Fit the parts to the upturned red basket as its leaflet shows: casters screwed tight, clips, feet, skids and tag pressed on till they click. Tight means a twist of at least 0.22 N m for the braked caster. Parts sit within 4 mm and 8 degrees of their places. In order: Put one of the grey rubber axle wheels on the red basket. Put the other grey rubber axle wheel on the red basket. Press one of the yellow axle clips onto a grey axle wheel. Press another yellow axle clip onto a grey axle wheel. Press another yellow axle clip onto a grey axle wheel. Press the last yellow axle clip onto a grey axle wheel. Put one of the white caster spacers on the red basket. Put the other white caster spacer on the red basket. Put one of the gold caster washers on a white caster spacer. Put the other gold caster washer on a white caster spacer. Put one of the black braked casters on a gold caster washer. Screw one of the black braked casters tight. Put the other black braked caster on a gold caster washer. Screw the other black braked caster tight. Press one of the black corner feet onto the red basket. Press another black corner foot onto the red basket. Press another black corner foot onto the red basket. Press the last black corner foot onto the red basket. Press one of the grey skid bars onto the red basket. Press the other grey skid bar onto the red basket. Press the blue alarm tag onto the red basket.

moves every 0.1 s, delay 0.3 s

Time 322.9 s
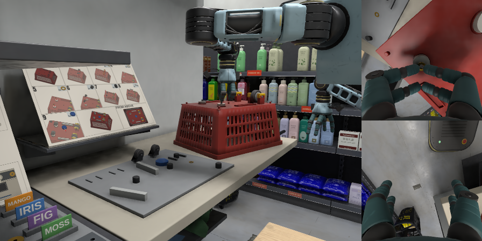C510 R660567553500600500414500449112t519434631i519566631m481566631r481434631e698537492 L542530513500600500502500600005t519510609i519489610m481491608r481508609e512470443

Lm500502499
Lt500497498i500504497r500499499
Lt500498499i500503498m500501500
Lt500499499i500501499m500499500
Lt500501500i500499500m500498500r500502500
Lt500504500i500496500m500496500r500504500
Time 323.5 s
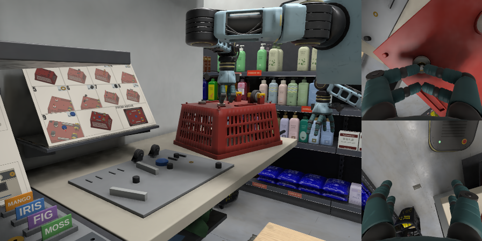C510 R660567553500600500414500449112t519434631i519566631m481566631r481434631e698537492 L542532513500600500502500600005t519510609i519489609m481492607r481508608e512470443

L501500499t500506500i500494500m500494500r500506501
Lt500510500i500490500m500489501r500511501
Lr500510501
Li500495500m500493501r500508501
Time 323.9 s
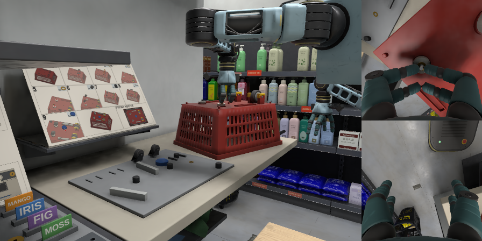C510 R660567553500600500414500449112t519434631i519566631m481566631r481434631e698537492 L542532513500600500502500600009t519512609i519488609m481490607r481510607e512470443

hold
hold
L500499499
L499494498
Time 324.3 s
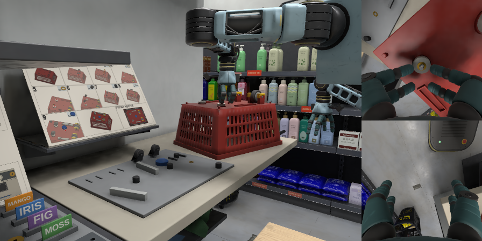C510 R660567553500600500414500449112t519434631i519566631m481566631r481434631e698537492 L542532513500600500502500600026t519521609i519479609m481480609r481520609e512471443

L497489495
L488487484
L479488472
L467491458
L461493450
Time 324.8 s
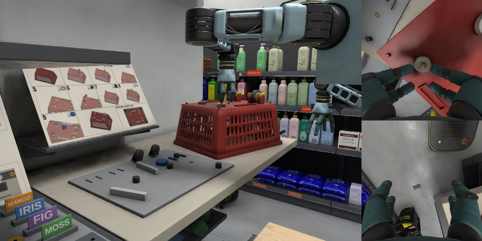C510 R660567553500600500414500449112t519434631i519566631m481566631r481434631e698537492 L541530512500600500502500600026t519521609i519479609m481480609r481521609e511470442

L460498449
L463503452
L466514456
L467526458
